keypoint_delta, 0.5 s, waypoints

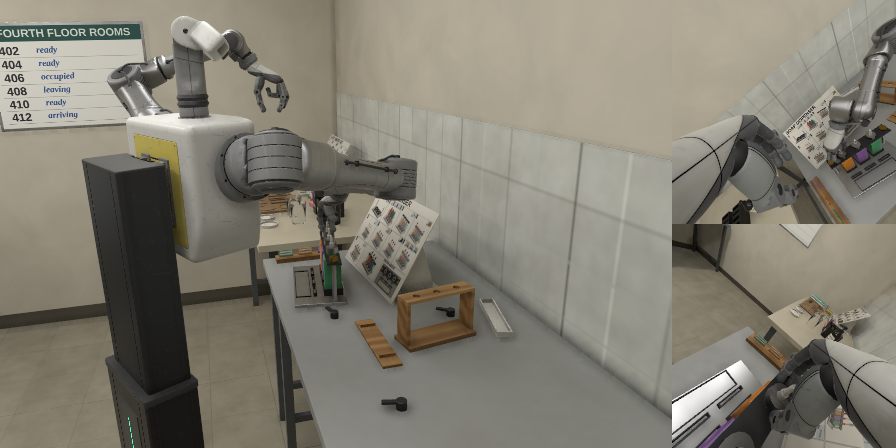R -41 542 1670, 1 100 -1, -38 1 93, 41, tips 14 23 134, 26 80 135, 7 79 135, -11 43 71. L -215 145 1769, 0 100 0, -99 0 -10, 33, tips 14 -26 134, 25 -75 136, 7 -75 135, -11 -44 71. Base. Camera 1550, -1 30 96, 100 3 0

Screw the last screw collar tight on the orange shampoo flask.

R500500499511500503489500501t500499500i500500500m500500500r500500500 L500501500495500500504500501t500501500i500500500m500499500r500500500 B500500500
